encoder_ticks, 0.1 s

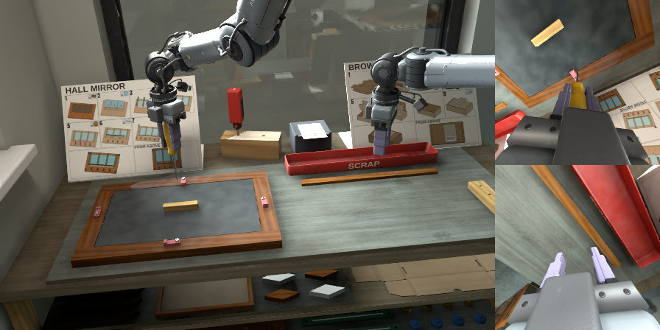R joints -17 6 -14 104 -17 -86 -7, 304 -157 133, 0 0 -100, 64 -77 0, 51. L joints 39 -6 26 45 63 -67 40, 557 347 166, 0 0 -100, 87 48 0, 27. Torso joints 786. Base. Camera -547 589 671, 82 -34 -47, -41 -91 -6
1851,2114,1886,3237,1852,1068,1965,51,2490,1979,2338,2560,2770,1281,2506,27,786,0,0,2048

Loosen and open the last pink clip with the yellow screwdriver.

1851,2114,1885,3236,1853,1069,1966,51,2479,1973,2354,2560,2749,1297,2517,0,786,0,0,2048
